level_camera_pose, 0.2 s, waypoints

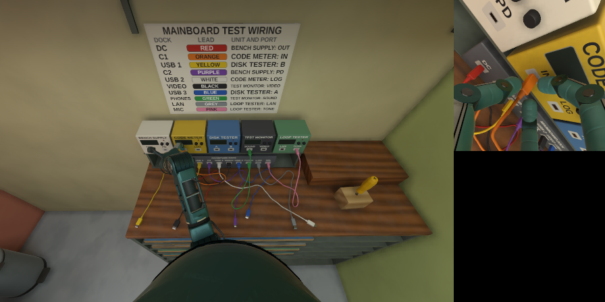R -192 601 488, 4 57 82, 88 -41 25, 22, tips 0 -19 152, 17 10 152, -16 9 153. Base. Head 0 50. Camera 763, 0 77 64, 100 0 0
R452650372504557582588459525022t500500500i500500500m500500500 B500500500 E500500

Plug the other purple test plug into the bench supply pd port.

R452645363504558581588459525021i500499500 E499496
